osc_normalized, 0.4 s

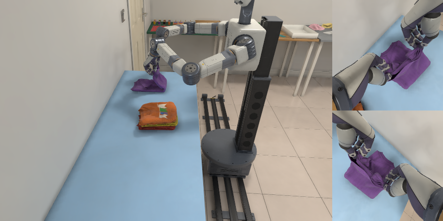R 601 -72 150, -30 9 -95, 94 22 -27, 1, tips 16 42 122, 21 57 125, 4 58 124, -13 54 122, -28 56 109. L 607 64 150, -30 -6 -95, -92 28 27, 0, tips 16 -43 123, 21 -57 125, 4 -54 124, -12 -51 122, -28 -53 109. Base. Camera 428 1546 816, 5 -83 -55, -100 -7 1

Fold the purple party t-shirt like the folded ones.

[0.065, -0.007, -0.044, 0.000, -0.001, -0.014, 1.00, 0.000, 0.000, 0.000, 0.000, 0.000, 0.000, 0.000, 0.000, 0.000, 0.000, 0.000, 0.000, 0.000, 0.000, 0.000, 0.062, -0.002, -0.043, 0.000, 0.000, 0.000, 1.00, 0.000, 0.000, 0.000, 0.000, 0.000, 0.000, 0.000, 0.000, 0.000, 0.000, 0.000, 0.000, 0.000, 0.000, 0.000, 0.000, 0.000, 0.000]
